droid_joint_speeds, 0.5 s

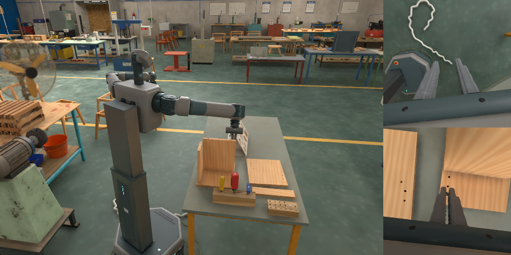R joints 79 47 -108 81 -92 83 7, 562 -427 175, -31 -17 -94, -48 88 0, 6. L joints 84 65 -87 106 -93 88 130, 561 416 355, 0 0 -100, 100 -1 0, 36. Torso joints 888. Base. Camera -1016 -1285 1220, 70 56 -44, 62 -78 -1

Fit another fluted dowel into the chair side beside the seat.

[-0.28, 0.02, -0.09, -0.05, -0.13, -0.32, 0.02, 1.00, 0.00, 0.00, 0.00, 0.00, 0.00, 0.00, 0.00, 0.72, 0.002, 0.000, 0.000, 0.000]
